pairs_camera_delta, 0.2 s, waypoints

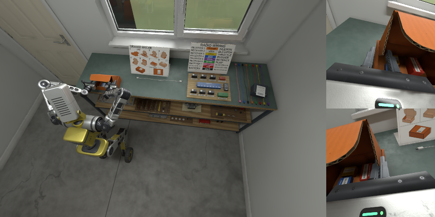R -491 -278 1425, 13 -74 66, 99 7 -12, 2. L -707 -296 1445, 18 -75 64, 98 15 -10, 30. Base. Camera 1233, -5 -44 -90

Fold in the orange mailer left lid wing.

R: position x=+0 y=-1 z=-1 rotation rx=+0.4 ry=+0.3 rz=+0.0 grip=-2 | L: position x=-5 y=+26 z=-13 rotation rx=+0.1 ry=+0.2 rz=-0.1 | base forward=+0 left=+0 turn_left=+0.0
